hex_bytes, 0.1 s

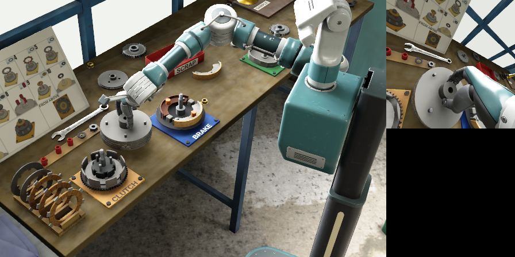R -171 1095 1254, 1 100 0, -42 0 91, 36, tips 16 21 125, 24 73 125, 6 71 125, -10 42 56, -22 42 51. Base. Camera 2044, 2 67 74, 100 -3 0

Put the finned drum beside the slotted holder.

7FF805875800800800C54800800800800800800800800800800800800800800800800800800
